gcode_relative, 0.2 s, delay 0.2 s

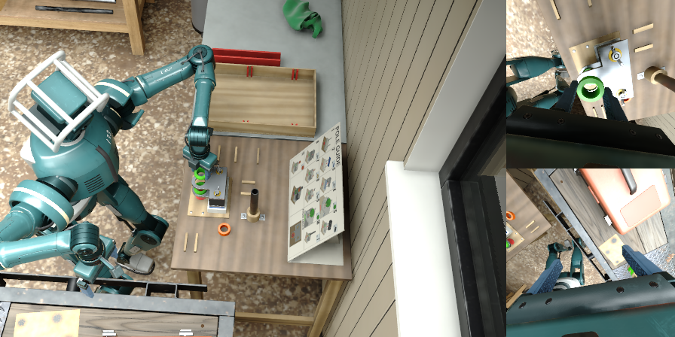R 342 -338 411, 0 0 -100, 0 -100 0, 110. L 360 196 156, 0 0 -100, 98 -17 0, 47. Base. Camera 895 -753 1871, -18 51 -84, 92 39 4

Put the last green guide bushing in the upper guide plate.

T2 G91 G1 X-0.1 Y-4.1 Z-4.6 A0.0 B0.0 C0.0 S34.8
